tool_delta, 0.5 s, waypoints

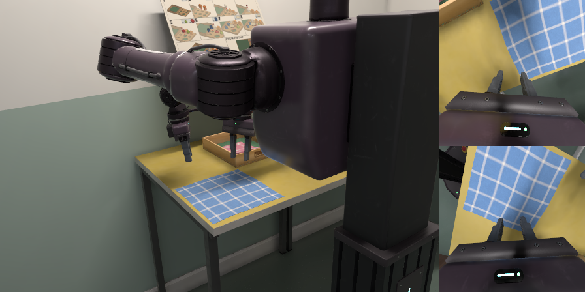R 40 439 1068, -8 99 -10, -86 -1 52, 37. L -128 440 1095, 13 99 1, 6 1 -100, 38. Base. Camera 539, -2 35 94, 100 6 0

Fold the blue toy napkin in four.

R564447530506493436500 L527500525496492562500 B500500500
